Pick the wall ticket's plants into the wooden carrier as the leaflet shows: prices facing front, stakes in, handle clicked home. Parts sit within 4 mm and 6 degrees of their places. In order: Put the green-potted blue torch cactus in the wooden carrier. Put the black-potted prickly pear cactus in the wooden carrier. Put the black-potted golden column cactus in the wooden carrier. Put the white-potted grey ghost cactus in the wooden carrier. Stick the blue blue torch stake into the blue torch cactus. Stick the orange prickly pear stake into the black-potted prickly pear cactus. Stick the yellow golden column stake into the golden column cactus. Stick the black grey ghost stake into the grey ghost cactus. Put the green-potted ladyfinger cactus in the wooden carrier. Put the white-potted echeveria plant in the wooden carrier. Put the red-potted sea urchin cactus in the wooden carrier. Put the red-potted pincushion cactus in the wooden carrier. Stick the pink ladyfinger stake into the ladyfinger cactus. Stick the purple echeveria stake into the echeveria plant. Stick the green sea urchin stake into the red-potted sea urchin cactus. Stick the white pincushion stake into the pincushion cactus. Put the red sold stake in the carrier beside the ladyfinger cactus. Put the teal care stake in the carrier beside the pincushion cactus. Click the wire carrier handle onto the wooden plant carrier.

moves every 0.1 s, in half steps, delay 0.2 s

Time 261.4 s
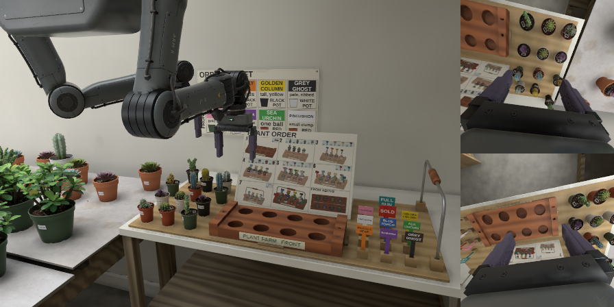C515 R501571509500600500407500537094e459523429 L458564555500600500407500537094e378525516

hold
L490500501500498500500
L473500502500492500500
L450500505500484500500
L429500506500478500500
L412502511500474500500
L405502511500472500500
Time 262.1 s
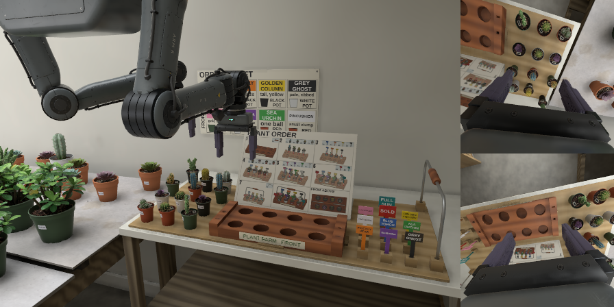C515 R501571509500600500407500537094e459523429 L447564557500600500404500526094e370527514

L402502512499472502500
L401502511499472502500
L401500511500470500500
L402500509500470500500
L402502512499472502500
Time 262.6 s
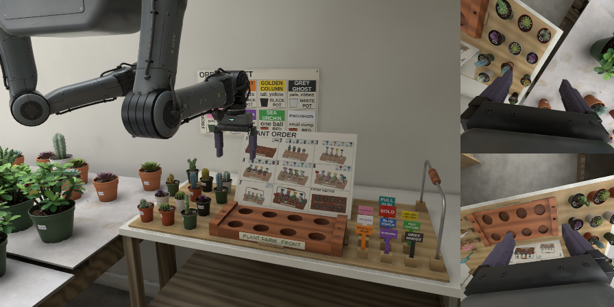C515 R501571509500600500407500537094e459523429 L423564559500600500400500502094e354528508

L402502512501472503500
L403500510502470501500
L401500511500470500500
L401502511499472502500
L402502512499470502500
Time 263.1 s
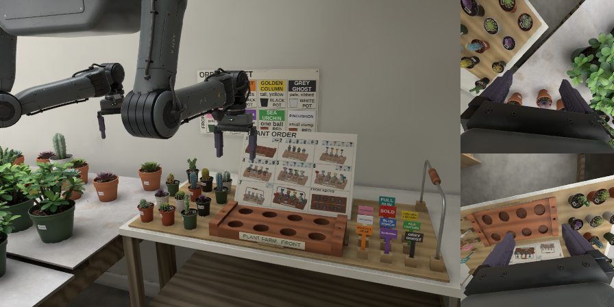C515 R501571509500600500407500537094e459523429 L393564563501600500404501471094e337526495

L407500512500472500500
L413500509502474501500
L430502507501480503500
L452500506499486502500
L475500504500492500500
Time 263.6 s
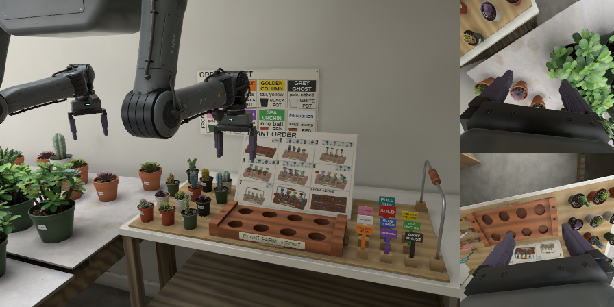C515 R501571509500600500407500537094e459523429 L368564565500600500414500449094e335524485

L490500501
hold
hold
hold
B504503500
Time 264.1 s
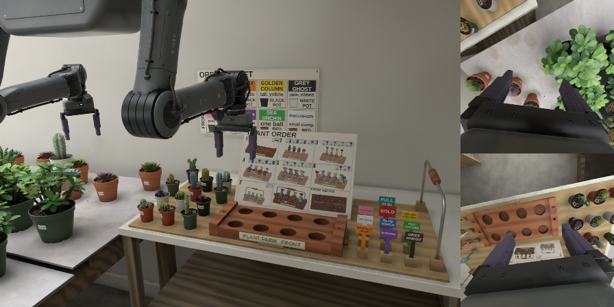C515 R501571509500600500407500537094e459523429 L365564566500600500416500445094e336524484

B513510500
B524520500
B534529500
B541534500
B542534500
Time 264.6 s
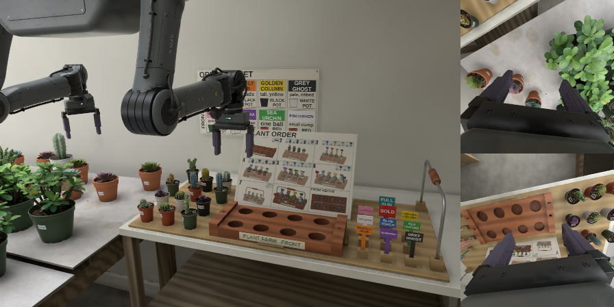C515 R497571520500600500407500537094e455523440 L361564577500600500416500446094e332524496

B539531500
B532526500
B522519500
B510509500
hold
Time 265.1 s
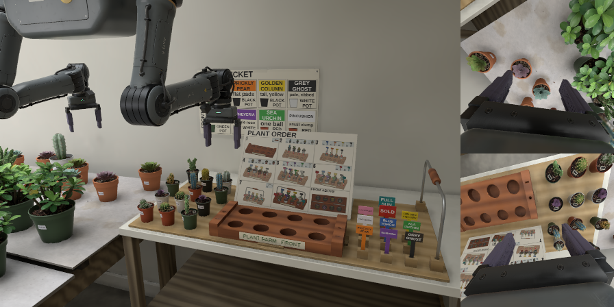C515 R489571545500600500407500537094e448523464 L353564602500600500416500446094e324524520

hold
hold
L499500502
hold
hold
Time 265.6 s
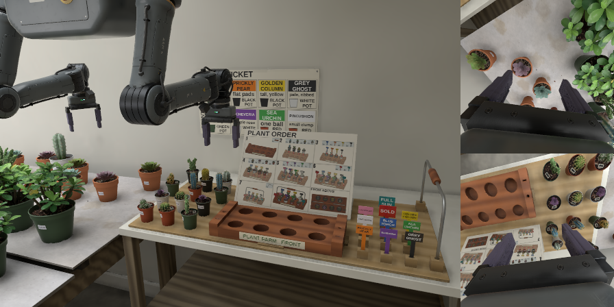C515 R489571545500600500407500537094e448523465 L353564602500600500416500446094e324524520

hold
R500508500e500508500 L500508500e500508500
R500522500e500522500 L500522500e500522500
R500538500e500536500 L500538500e501536498
R500548500e500542500 L500548500e504542498
R500550500e498542499 L500550500e504542498
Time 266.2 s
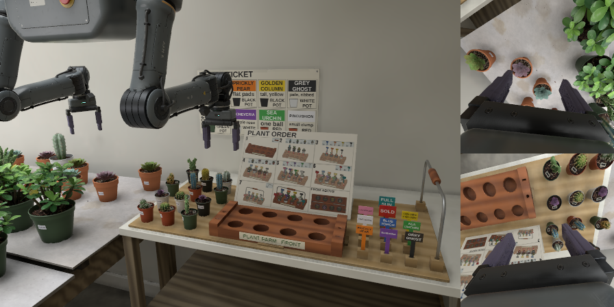C515 R489576545500600500407500537094e447527465 L353569602500600500416500446094e324528520

R500544500e498540499 L500544500e501540498
R500532500e500540500 L500532500e496538502
R500516500e502530501 L500516500e492528505
hold
hold
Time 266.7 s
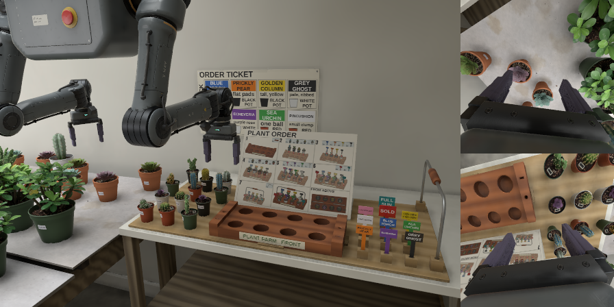C515 R489586545500600500407500537094e447536465 L354579602500600500416500446094e325537520

hold
hold
R497506517504504498478
R496514537510510494500 L500500500
R495522562517516491500
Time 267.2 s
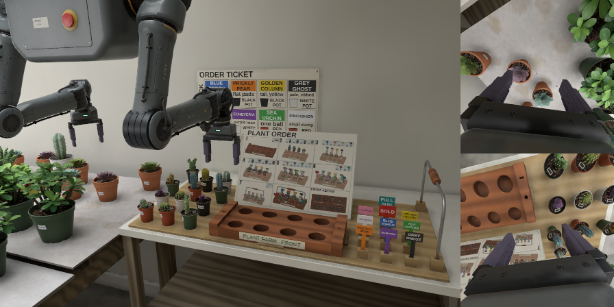C515 R489586546501600501408500538094e448538465 L353579602500600500416500446094e324539520

R491528581521518489500
R492530588522520487500
R494528585522520490500
R494522564518516492500
R495514544513510494500
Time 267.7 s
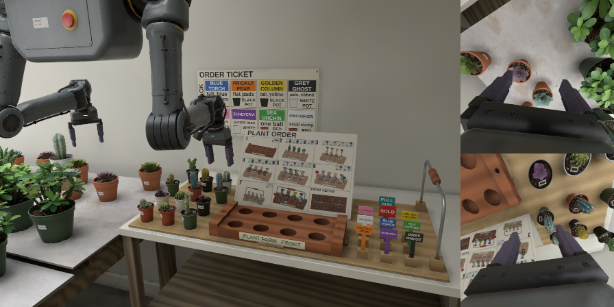C515 R488593565511598516415502552072e460540467 L354579602500600500416500446094e324539520

R498506522507506497500
hold
hold
hold
hold
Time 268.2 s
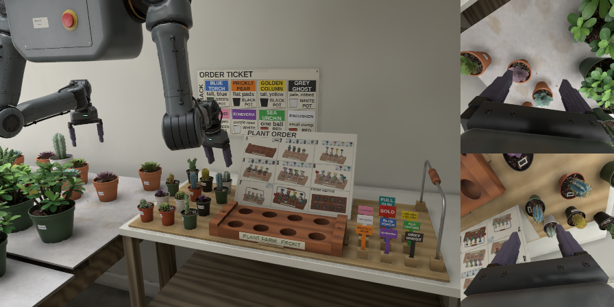C515 R487596573516596522419500558072e468541471 L353579602500600500416500446094e324539520

Re509498496
Re519496495
Re523496497
Re519498500
Re520498502
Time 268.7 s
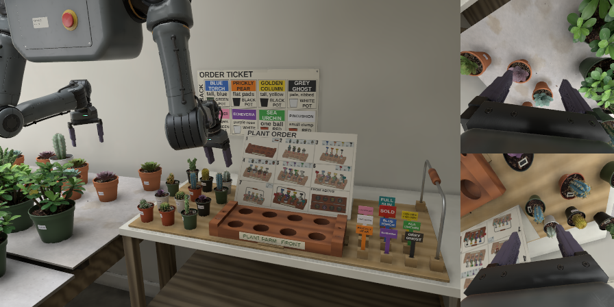C515 R487596573516596522419500558072e470540471 L354579602500600500416500446094e324539520

Re520498505
Re521498508
R499500502e523498512
Re527498514
Re529498517
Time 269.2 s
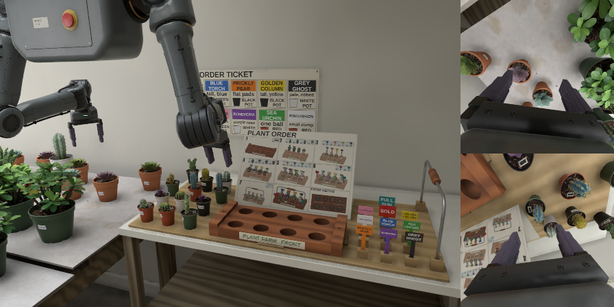C515 R487596573516596523419500558072e479539472 L353579602500600500416500446094e324539520

Re533496519
Re538494523
Re544490524
Re549486527
Re556482531
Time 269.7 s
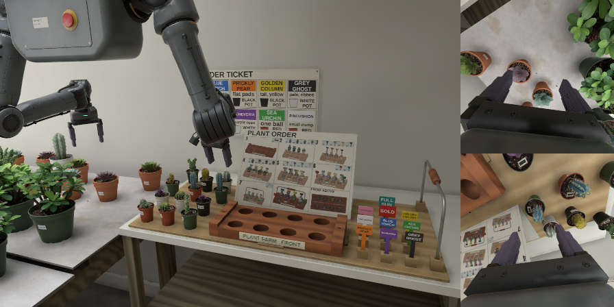C515 R487595573517596523419500558072e490537478 L353579602500600500416500446094e324539520

Re562476532
Re566468534
Re568462538
Re567458540
Re563454542
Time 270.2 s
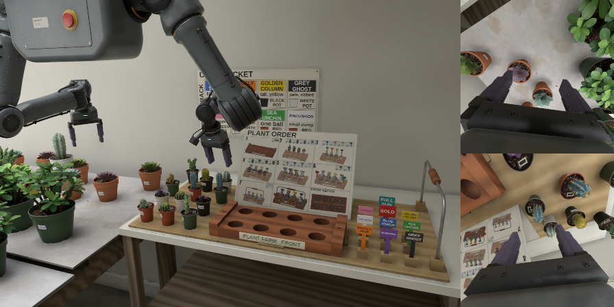C515 R487595573516596523419500558072e508528487 L353579602500600500416500446094e324539520

Re558452544
Re546456539
hold
hold
hold
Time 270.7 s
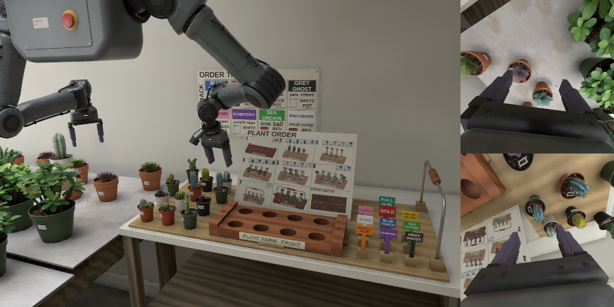C515 R487595573516596523419500558072e521518497 L354579602500600500416500446094e324539520

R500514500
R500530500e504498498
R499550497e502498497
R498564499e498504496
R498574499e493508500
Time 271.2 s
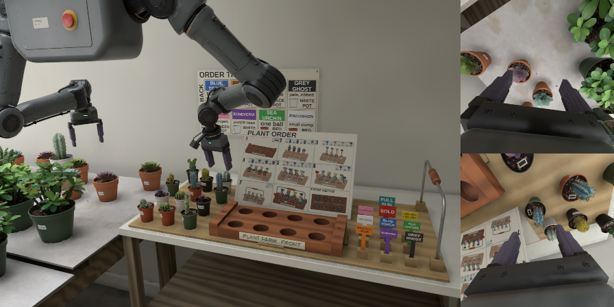C515 R487602573516596522419500558072e521518496 L354579602500600500416500446094e324539520

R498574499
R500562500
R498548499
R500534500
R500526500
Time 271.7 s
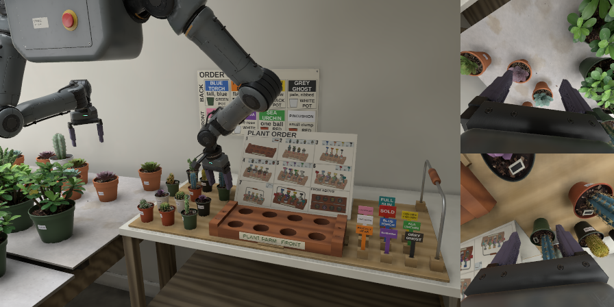C515 R487620573516596522419500558072e518521498 L353579602500600500416500446094e324539520

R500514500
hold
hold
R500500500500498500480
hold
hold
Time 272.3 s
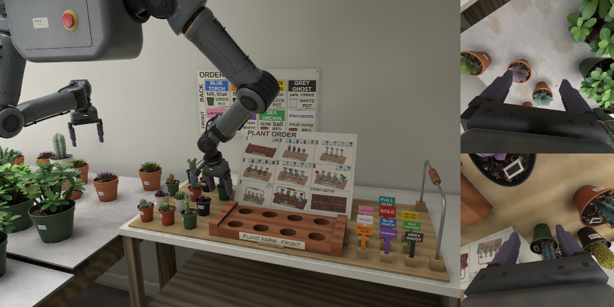C515 R487623573516596522419500558072e517522498 L353579602500600500416500446094e324539520

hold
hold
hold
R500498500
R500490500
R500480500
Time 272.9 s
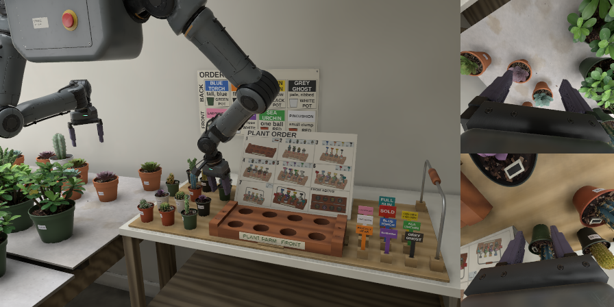C515 R487623573516596522418500558052e517521498 L353579602500600500416500446094e324539520

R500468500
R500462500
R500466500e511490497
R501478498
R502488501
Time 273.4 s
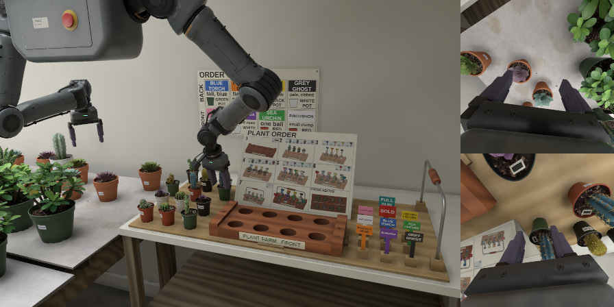C515 R486615573516596523418500557052e519520496 L353579602500600500416500446094e324539520

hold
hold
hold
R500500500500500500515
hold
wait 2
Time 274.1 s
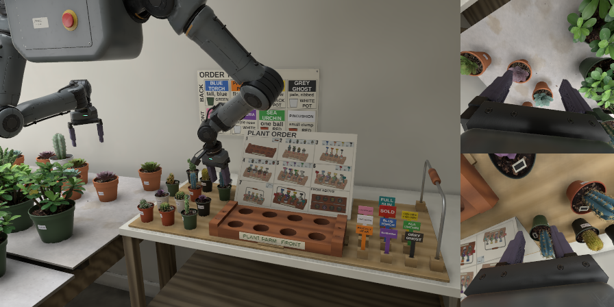C515 R487614573516596522418500558054e519519496 L353579602500600500416500446094e324539520

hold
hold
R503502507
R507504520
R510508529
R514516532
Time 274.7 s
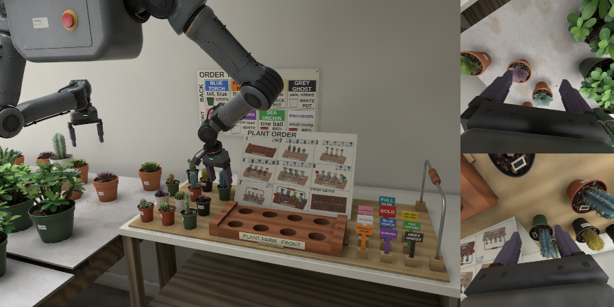C515 R487614574516596522418500558067e519519497 L353579602500600500416500446094e324539520

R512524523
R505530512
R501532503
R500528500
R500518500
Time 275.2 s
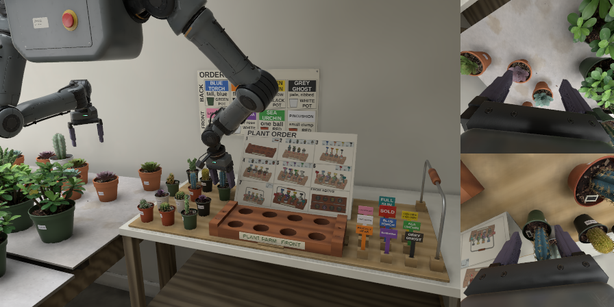C515 R490621580516596522418500558067e516522502 L353579602500600500416500446094e324539520

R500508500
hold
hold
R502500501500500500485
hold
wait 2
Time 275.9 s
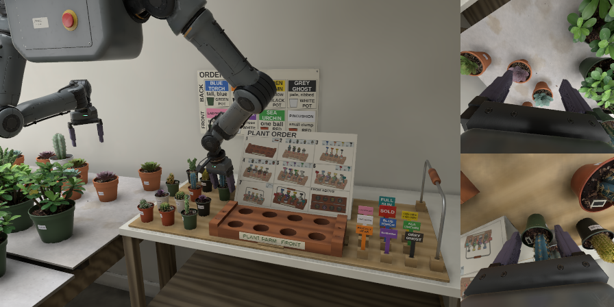C515 R490624580516596522418500558067e515522503 L353579602500600500416500446094e324539520

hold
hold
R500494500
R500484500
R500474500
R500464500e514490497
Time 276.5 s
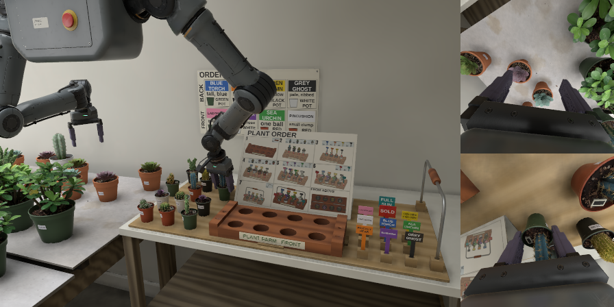C515 R490623580516596522418500558056e516522502 L353579602500600500416500446094e324539520

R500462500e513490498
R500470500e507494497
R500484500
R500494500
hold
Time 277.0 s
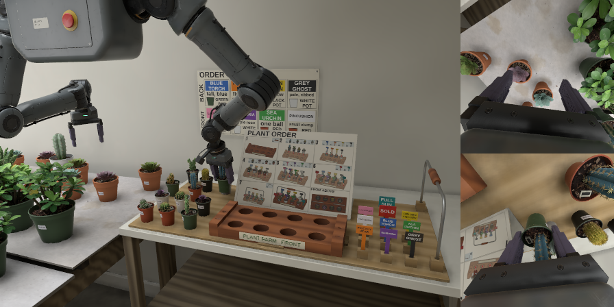C515 R490614580516596522418500558056e518520501 L354579602500600500416500446094e324539520

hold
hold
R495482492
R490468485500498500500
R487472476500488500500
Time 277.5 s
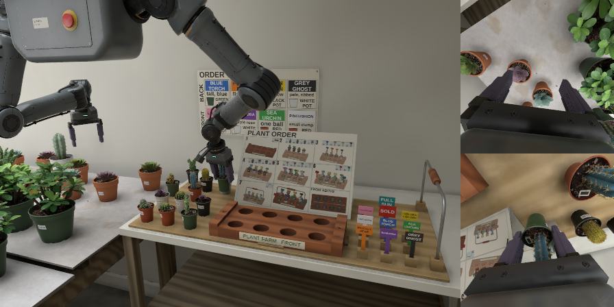C515 R490613580516596522418500558056e518520501 L353579602500600500416500446094e324539520

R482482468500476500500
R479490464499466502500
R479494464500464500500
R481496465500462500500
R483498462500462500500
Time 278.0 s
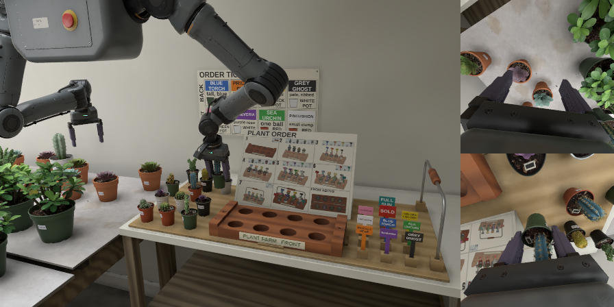C515 R484607571510596526407500537056e524515494 L354579602500600500416500446094e324539520

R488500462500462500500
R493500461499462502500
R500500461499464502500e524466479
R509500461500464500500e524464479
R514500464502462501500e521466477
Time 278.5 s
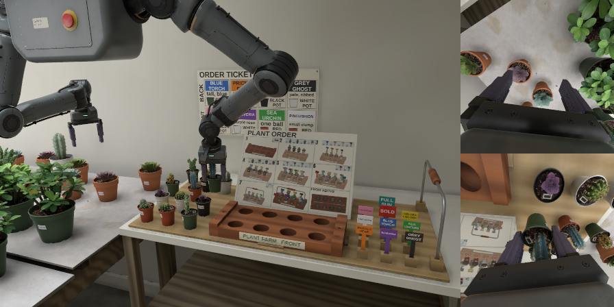C515 R482607560500596527400500501056e529508488 L353579602500600500416500446094e324539520

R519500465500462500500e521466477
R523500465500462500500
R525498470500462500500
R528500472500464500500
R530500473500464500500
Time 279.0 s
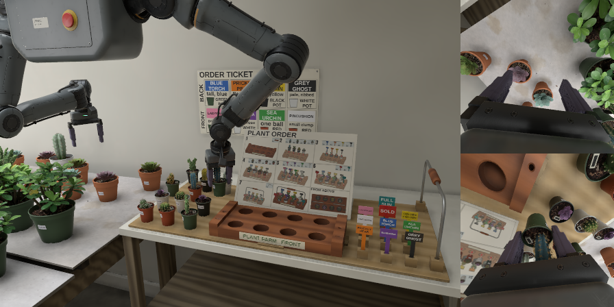C515 R487607551490596526406500465056e535498482 L353579602500600500416500446094e324539520

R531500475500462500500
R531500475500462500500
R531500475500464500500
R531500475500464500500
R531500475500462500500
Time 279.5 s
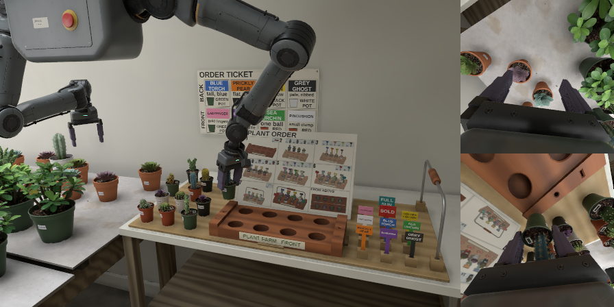C515 R495607544482596521425500434056e537491479 L353579602500600500416500446094e324539520

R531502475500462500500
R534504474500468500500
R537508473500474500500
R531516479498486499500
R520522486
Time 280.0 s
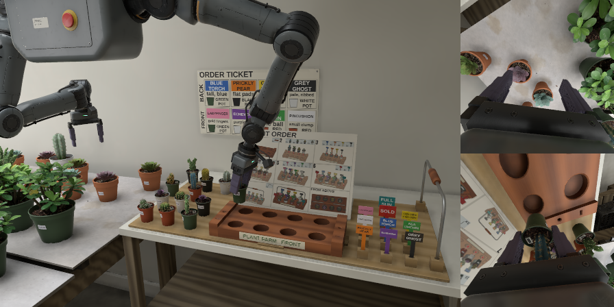C515 R504608537477596515448500415056e539488478 L353579602500600500416500446094e324539520

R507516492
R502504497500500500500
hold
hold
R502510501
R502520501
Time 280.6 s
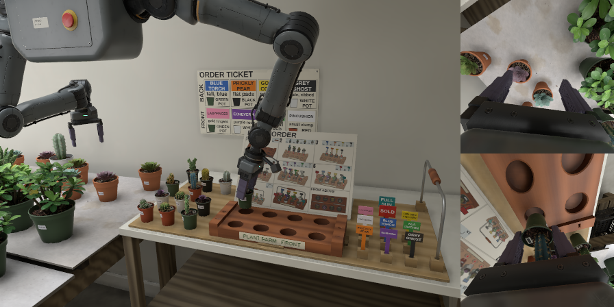C515 R507611534476596513451500413056e539488478 L353579602500600500416500446094e324539520

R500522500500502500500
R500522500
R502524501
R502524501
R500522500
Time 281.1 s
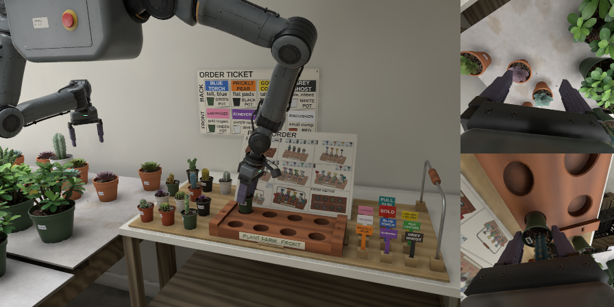C515 R508616534476596513450500413056e538491479 L353579602500600500416500446094e324539520

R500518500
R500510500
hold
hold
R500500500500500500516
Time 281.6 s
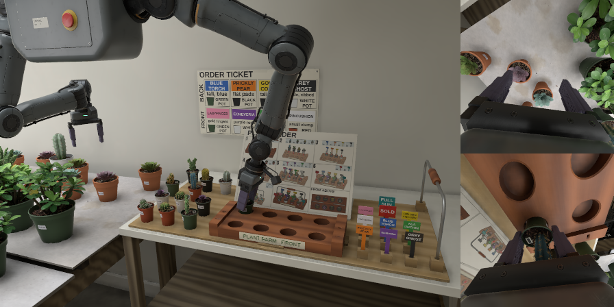C515 R508621534476596513450500413056e536495480 L353579602500600500416500446094e324539520

hold
hold
hold
hold
hold
R500496500
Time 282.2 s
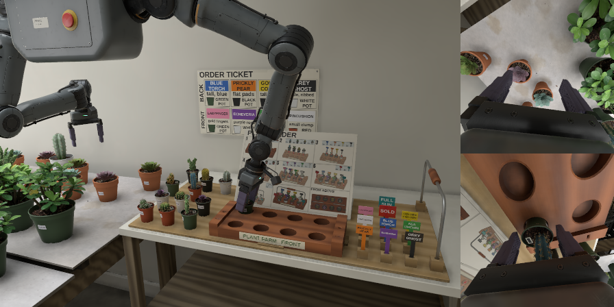C515 R508622534476596513450500413072e536495480 L353579602500600500416500446094e324539520

R500482500
R502464501
R502438501
R498418503
R489416519
R476426540500504500500
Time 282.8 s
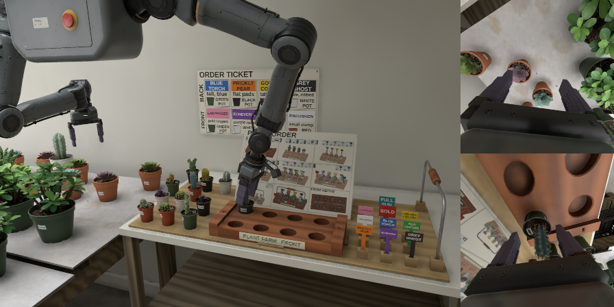C515 R508611535477596513450500413072e539486477 L353579602500600500416500446094e324539520

R461454565499510502500e504504528
R453480584499512502500
R448496592500514500500
R449500590500516500500
R450500589500514500500
